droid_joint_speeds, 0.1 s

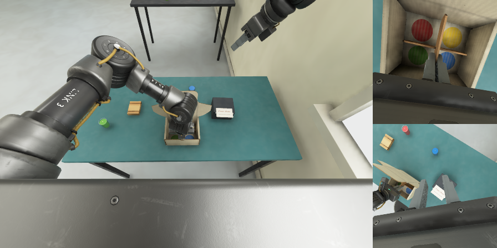R joints 127 35 -121 102 -46 15 118, 610 -187 425, 36 35 -86, 71 -70 1, 30. L joints 85 -6 -124 104 -64 -29 20, 436 21 71, 30 1 -95, 1 -100 0, 2. Torso joints 814. Base. Head 0 60. Camera 116 0 713, 50 0 -87, 0 -100 0

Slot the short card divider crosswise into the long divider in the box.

[0.01, 0.01, 0.00, 0.01, 0.00, 0.00, 0.00, 0.72, -0.12, 0.00, -0.07, -0.13, 0.09, -0.07, -0.11, 1.00, 0.000, 0.000, 0.000, 0.00, 0.00, 0.00]
